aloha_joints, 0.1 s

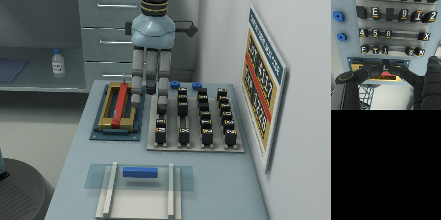R joints -30 46 -13 99 14 38 61, 698 235 104, -2 -3 -100, 63 -78 1, 12, tips 0 -19 158, 30 115 166, 0 17 160, -30 113 167. Torso joints 628. Base. Camera 1296 -446 572, -54 67 -52, 77 64 2
[-0.529, 0.803, -0.232, 1.727, 0.241, 0.672, 1.060, 0.08, 0.000, -0.019, 0.158, 0.030, 0.115, 0.166, 0.000, 0.017, 0.160, -0.030, 0.113, 0.167, 0.628, 0.000, 0.000, 0.000]

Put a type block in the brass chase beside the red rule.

[-0.613, 0.760, -0.244, 1.831, 0.237, 0.646, 1.122, 0.00, 0.000, -0.015, 0.156, 0.030, 0.109, 0.169, 0.000, 0.009, 0.156, -0.030, 0.110, 0.169, 0.628, 0.000, 0.000, 0.000]
